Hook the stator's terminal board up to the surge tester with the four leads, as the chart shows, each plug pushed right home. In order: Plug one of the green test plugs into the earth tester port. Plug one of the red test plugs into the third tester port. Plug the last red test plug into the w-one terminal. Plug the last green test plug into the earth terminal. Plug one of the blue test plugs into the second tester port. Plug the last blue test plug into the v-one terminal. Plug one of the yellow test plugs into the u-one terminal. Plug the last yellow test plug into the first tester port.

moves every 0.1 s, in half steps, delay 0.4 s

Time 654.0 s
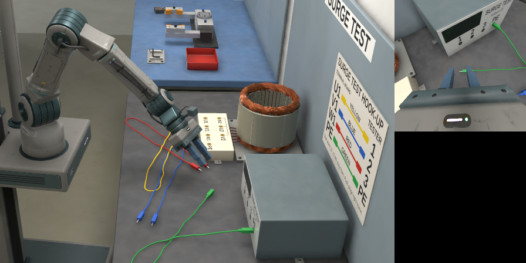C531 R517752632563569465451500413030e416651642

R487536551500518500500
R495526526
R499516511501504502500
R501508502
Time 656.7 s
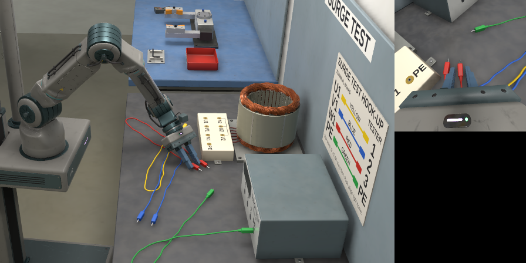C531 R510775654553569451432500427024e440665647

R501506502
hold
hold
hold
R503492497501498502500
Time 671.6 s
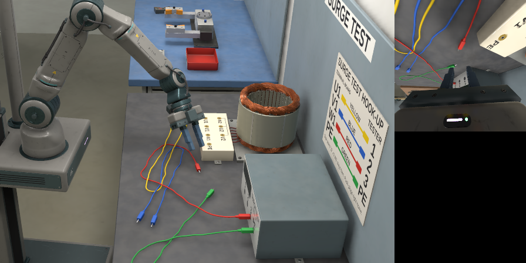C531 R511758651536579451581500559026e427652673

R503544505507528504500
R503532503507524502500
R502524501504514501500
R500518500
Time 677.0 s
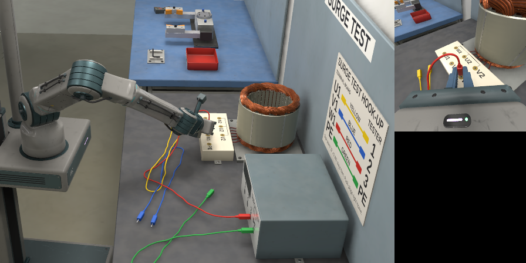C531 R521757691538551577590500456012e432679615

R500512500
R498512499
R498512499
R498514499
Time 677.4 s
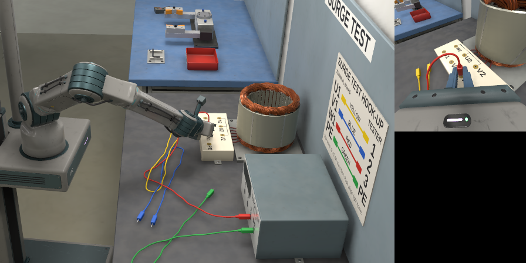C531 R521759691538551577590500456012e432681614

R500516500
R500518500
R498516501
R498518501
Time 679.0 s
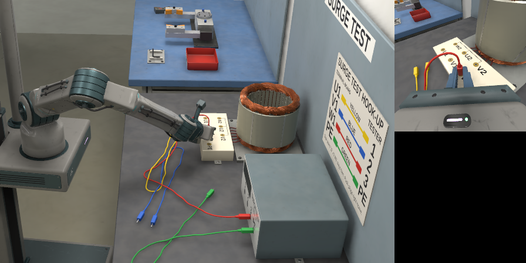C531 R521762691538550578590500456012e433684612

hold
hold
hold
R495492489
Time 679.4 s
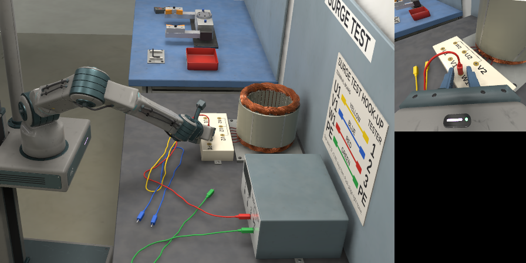C531 R521762691538551577590500456030e433683613

R488482470
R480472441
R477468415498502501500
R481472391495502503500
R487480375493500504500
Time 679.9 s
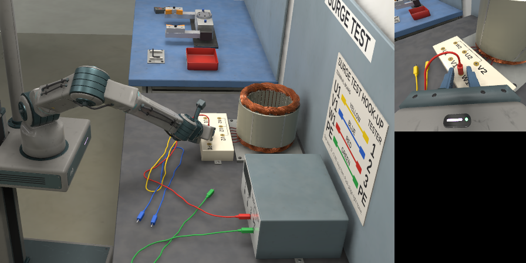C531 R520761689537551577590500456030e431681613

R497494366491500505500e477494490
R505506364491500505500e489510482
R511516364489502507500e503522481
R514526368489502507500
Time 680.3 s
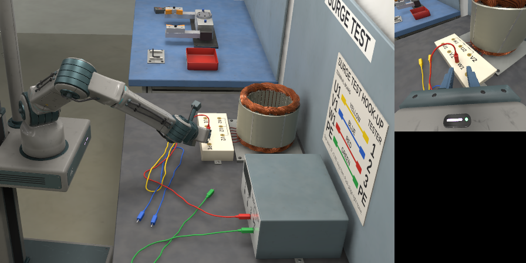C531 R516755666538554575589500455030e421674611

R514536376489502505500
R516548390489502505500
R515552417491500505500
R514548444494500502500
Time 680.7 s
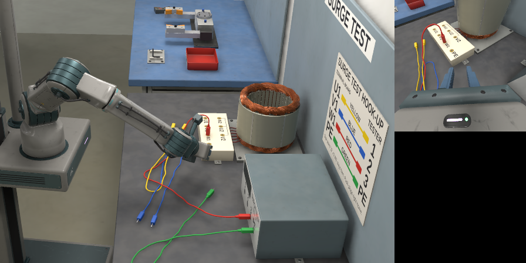C531 R518758638536561570589500454030e421678607

R509536473496502501500
R506522490
R502510499
hold
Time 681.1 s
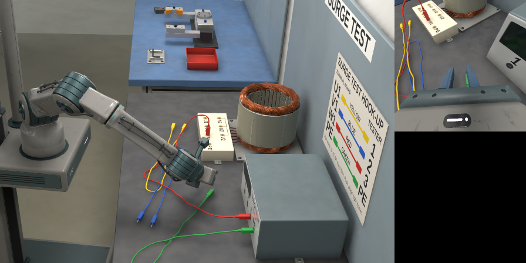C531 R521768619534566567589500454030e426688604

hold
hold
hold
hold
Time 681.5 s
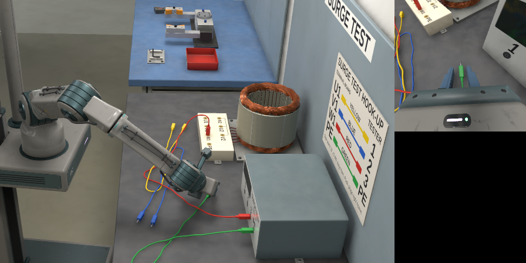C531 R522771618535567566588500453030e427690603

hold
R504508501500498500500
R507516502
R505522503
R501518502
R500514500
R500510500
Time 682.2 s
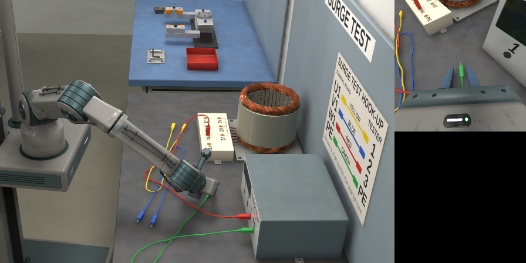C531 R522772618534567566589500454030e428691603

R500506500
hold
R500504500500500500500
hold
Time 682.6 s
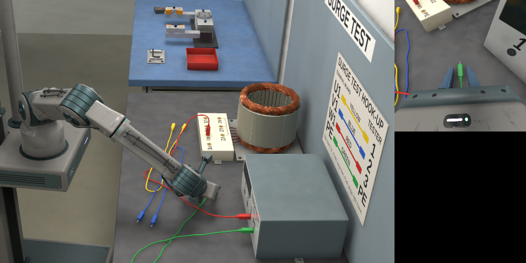C531 R523775618534567566589500454030e429693603

hold
R500504500500500500470
hold
hold
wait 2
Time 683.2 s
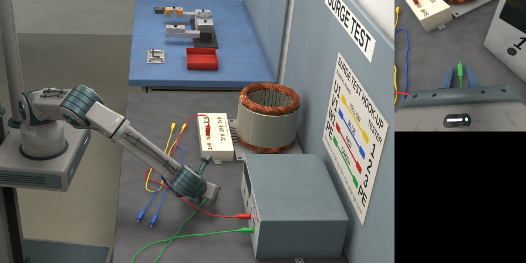C531 R522775618534566566589500454022e429693602

hold
R499492504498498501500
R498478507494496502500
R494456516487488506500
R487440528479480508500
R480434543466468511500e511430563
R473438555456460514500
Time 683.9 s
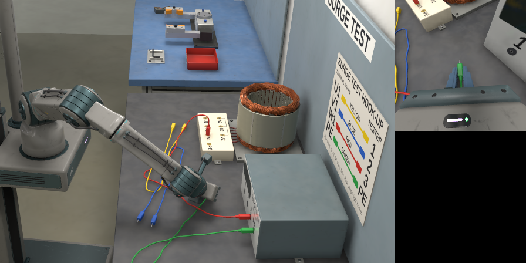C531 R522774618534567566589500455012e429691603

R474448565449454512500
R473458569444452509500
R474468573443450505500
R476474573442450499500
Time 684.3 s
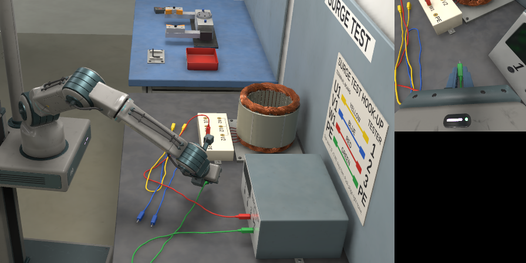C531 R519762625518581556596498471012e431677616

R482482573443450495500
R487484574445450488500
R493490574448450483500
R497494573449452479500e472464580
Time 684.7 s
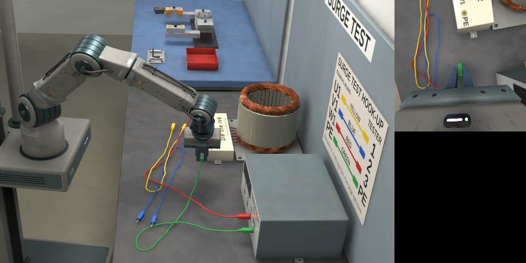C531 R514754640500597523600498507012e432662638

R505500573449452472500e477472575
R515504571452452469500
R526506566458454468500
R536510557464458468500
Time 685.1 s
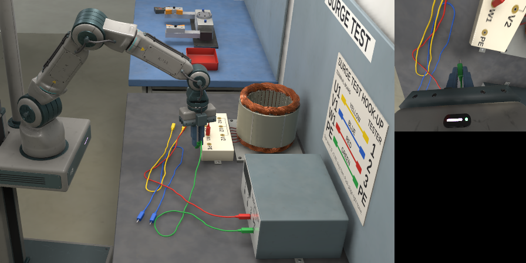C531 R511752655509598484590499543012e427653657

R539512543474468474500
R535512530485478481500
R527508516491488490500
R516504506
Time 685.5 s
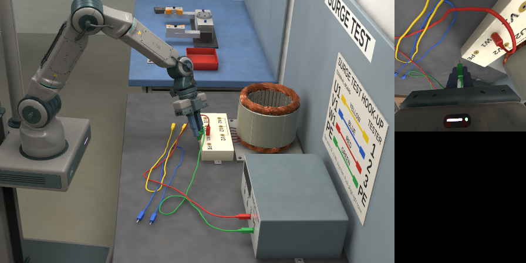C531 R515753670539584462570500571012e426650671

R508500500499498498500
R502500499
hold
hold
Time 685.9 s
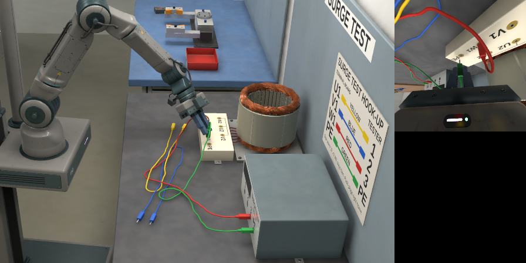C531 R522755675554574460559500581012e429652675

hold
hold
hold
R500502500
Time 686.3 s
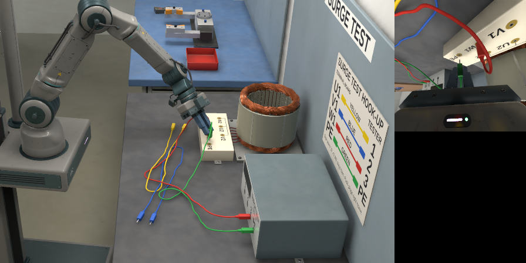C531 R522755675554574461559500581012e429652675

R499506498
R499510498
R500510500
R500510500
R500510500
R500510500
R500510500
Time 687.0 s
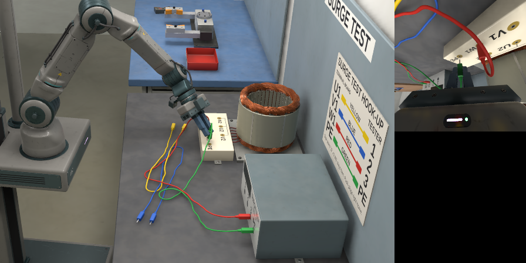C531 R522757675554574461559500581012e430653675

R500508500
R502512499
R501512498
R501512498
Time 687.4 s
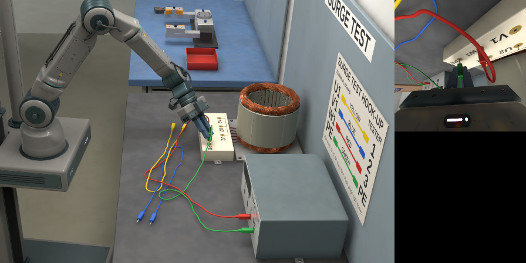C531 R522759675555574461559500581012e431654675

R501512498
R501514498
R501516498
R501520498
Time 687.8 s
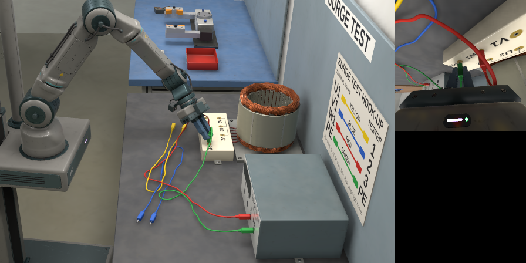C531 R522760675554574461559500581012e432654675

R501518498
R501520498
R503522497501500504500
hold
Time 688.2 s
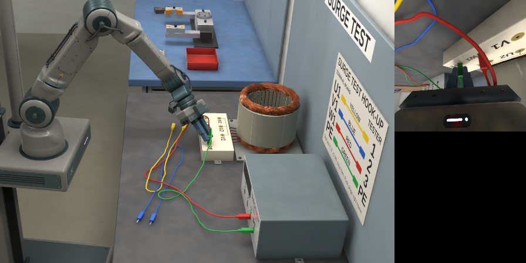C531 R522762675555574460559500581012e433655676

hold
R500514500
R498508501
R498506501
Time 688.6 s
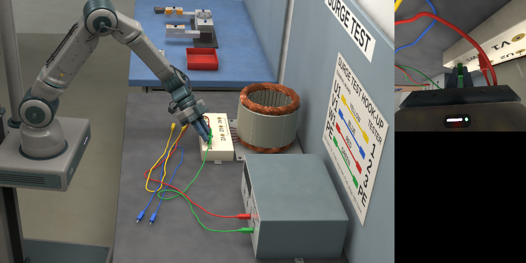C531 R522762675555573460559500581012e434655676

R498506501501500502518
hold
hold
hold
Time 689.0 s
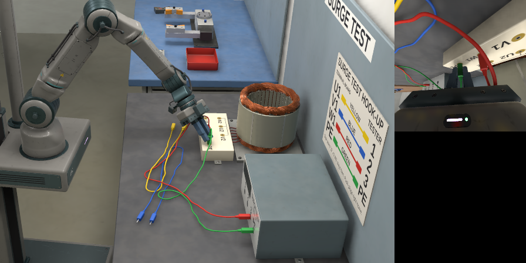C531 R522762675555574460559500581012e433655676

hold
hold
R493490504
R484478509501500502500
R469466506498492507500
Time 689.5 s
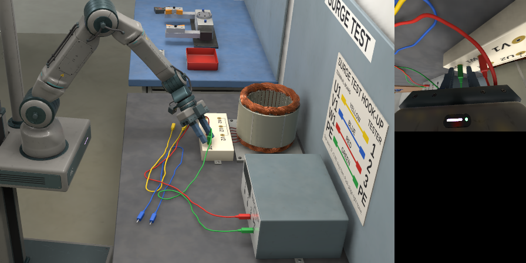C531 R521763676554574460559501581030e434655676

R460460496494484516500
R452462476489474528500
R448470454486464539500
R450482429481456546500
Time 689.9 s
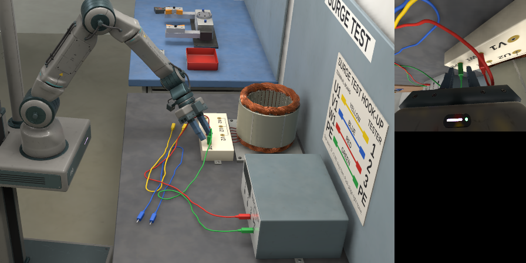C531 R518759677553575461557502582030e429652675

R453494411481452551500
R454504398479450553500
R456508392479448553500e494504446
R457510385479448553500
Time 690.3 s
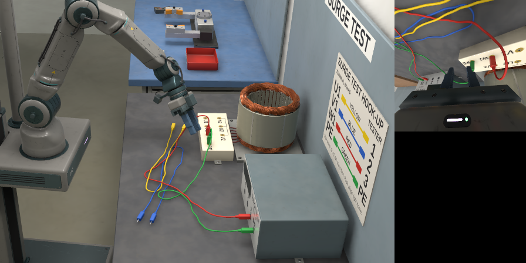C531 R508752668542583464532523592030e418647670

R458514381479450553500
R458516383479448553500
R460518382477448554500
R459520378477448554500
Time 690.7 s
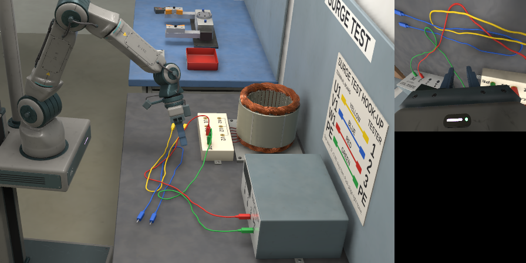C531 R498753645522590463485540590030e416647659

R461522380477450554500
R464526383479450553500
R465530387479450551500e527530453
R470534396480452549500
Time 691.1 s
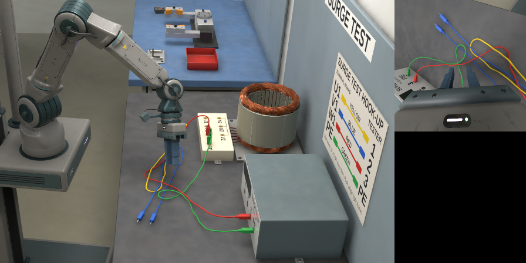C531 R489758617500588452433536565030e419650650

R476536409481456544500
R484534432484466533500
R488530454490476523500
R493522473493486512500
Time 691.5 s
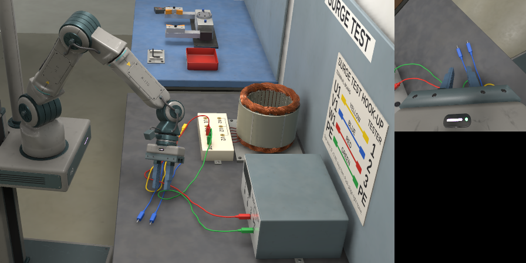C531 R482763596490579440408516537030e425657640

R499514488497494505500
R499506496
hold
R500500500
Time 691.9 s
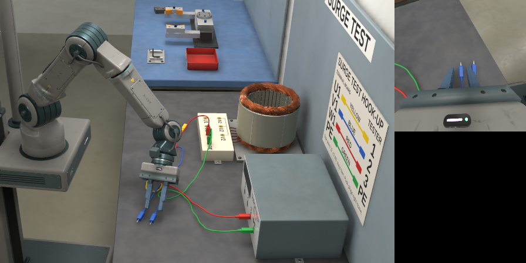C531 R480769585487572432402500518030e429662636

hold
hold
hold
hold
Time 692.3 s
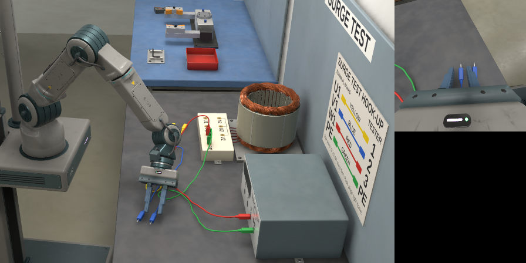C531 R480770584488572431402500517030e430662636

R499510504498504501500
R498520509498510501500
R500524508
R501520504
R500514500
R502510499
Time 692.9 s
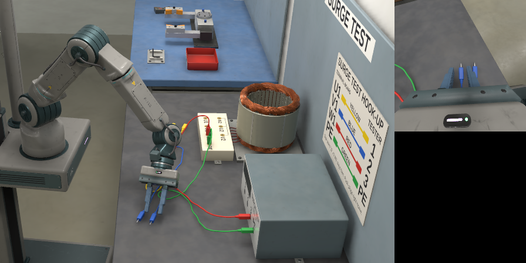C531 R479772585486571431402499520030e432664635

hold
hold
hold
R500502500500500500470
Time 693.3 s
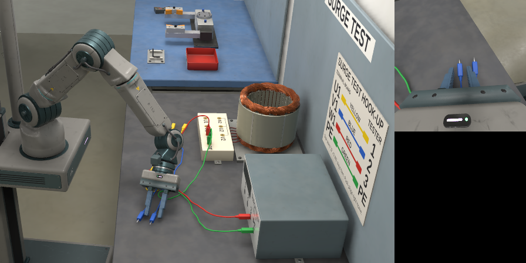C531 R480776586484571431402500522030e434666635

hold
hold
hold
hold
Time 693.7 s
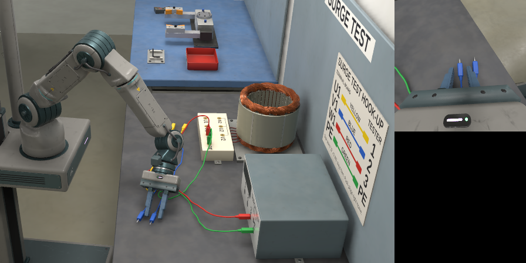C531 R480776586484571431402499522012e434666635

hold
R502492499500498500500
R506478500498492501500
R516462500497480503500
R529452500494466508500
R546452502490452511500e477476514
R559456503489440513500e476480513
